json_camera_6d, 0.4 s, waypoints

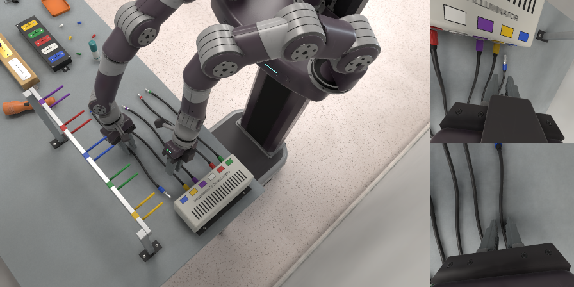R -292 14 1234, 18 61 77, -69 64 -35, 20. L -132 78 1135, -31 68 66, -64 37 -68, 20. Base. Camera 1185, 9 -40 -91
{"right": {"position": [-0.292, 0.014, 1.234], "rotation": [0.700, 0.467, -0.540, -0.690, 0.636, -0.345], "gripper": 0.020}, "left": {"position": [-0.132, 0.078, 1.135], "rotation": [0.708, 0.629, -0.321, -0.636, 0.371, -0.676], "gripper": 0.020}, "base": [0.000, 0.000, 0.000]}

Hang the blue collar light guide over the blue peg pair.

{"right": {"position": [-0.290, 0.021, 1.243], "rotation": [0.700, 0.467, -0.541, -0.691, 0.636, -0.344], "gripper": 0.020}, "left": {"position": [-0.081, 0.086, 1.126], "rotation": [0.711, 0.623, -0.325, -0.637, 0.376, -0.673], "gripper": 0.020}, "base": [0.000, 0.000, 0.000]}
